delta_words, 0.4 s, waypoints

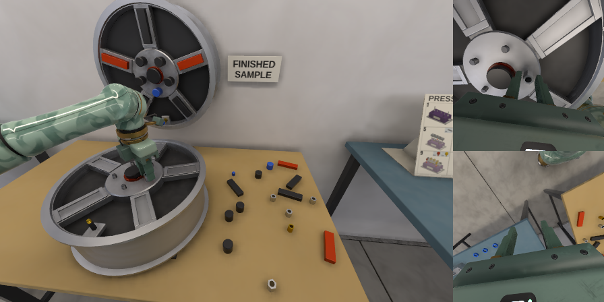R 494 245 18, 0 100 1, -93 0 36, 50. L -233 341 381, -1 100 0, 78 0 -62, 28. Base. Head 21 34. Camera 527, 0 56 83, 100 0 0

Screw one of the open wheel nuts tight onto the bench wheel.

R right 0 L left 1 ccw 49 B500500500 E500500
